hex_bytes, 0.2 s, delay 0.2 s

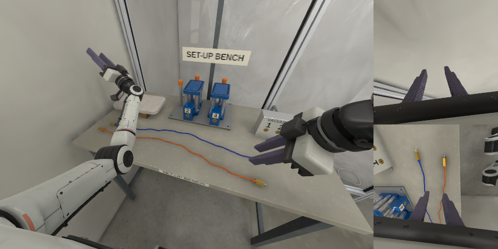R 207 306 216, -19 90 39, -58 22 -79, 36. L -409 135 633, -71 -50 50, -24 -49 -84, 48. Camera 1273, 0 66 75, 100 0 0

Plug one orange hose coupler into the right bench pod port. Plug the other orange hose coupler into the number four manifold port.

85581881E80C8D77A9B7C7FE73E7D598B55F87FB7C
